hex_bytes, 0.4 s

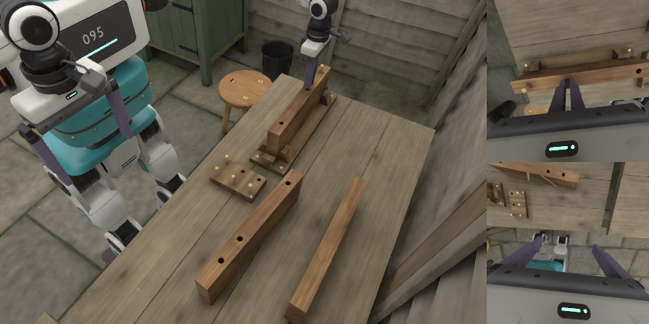R -271 473 395, 0 100 0, -60 0 -80, 128. L 220 697 891, 0 100 0, -52 0 -85, 11. Base. Camera 1596, 0 78 62, 100 0 0

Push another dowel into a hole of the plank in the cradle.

8008008008008008000007F97F38B87FF7E67FBFFF800800800
